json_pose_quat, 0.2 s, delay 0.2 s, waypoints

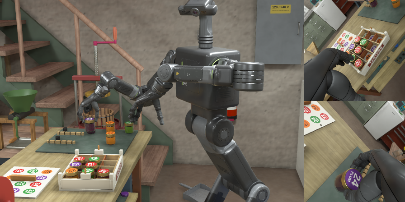R 423 -378 174, 0 -1 -100, 93 -36 0, 45, tips 15 16 124, 24 75 125, 6 76 125, -10 43 56, -22 42 51. L 346 148 292, 0 0 -100, -57 82 0, 96, tips 15 12 123, 21 -106 124, 4 -106 125, -13 -107 122, -28 -104 102. Base. Camera 1010 1564 740, -42 -88 -23, -90 44 -2
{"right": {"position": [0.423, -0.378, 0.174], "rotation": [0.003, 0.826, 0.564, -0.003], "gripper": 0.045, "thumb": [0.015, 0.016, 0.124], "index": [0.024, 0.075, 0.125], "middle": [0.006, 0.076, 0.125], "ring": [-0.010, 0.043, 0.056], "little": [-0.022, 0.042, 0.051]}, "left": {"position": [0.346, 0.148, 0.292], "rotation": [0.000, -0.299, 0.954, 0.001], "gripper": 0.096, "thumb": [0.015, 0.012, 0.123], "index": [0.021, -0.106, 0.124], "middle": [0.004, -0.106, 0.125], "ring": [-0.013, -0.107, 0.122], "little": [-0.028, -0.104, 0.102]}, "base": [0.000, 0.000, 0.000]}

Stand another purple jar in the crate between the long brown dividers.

{"right": {"position": [0.435, -0.307, 0.174], "rotation": [0.001, 0.774, 0.633, 0.000], "gripper": 0.030, "thumb": [0.017, 0.041, 0.118], "index": [0.023, 0.062, 0.122], "middle": [0.006, 0.062, 0.121]}, "left": {"position": [0.346, 0.147, 0.292], "rotation": [0.000, -0.299, 0.954, -0.002]}}
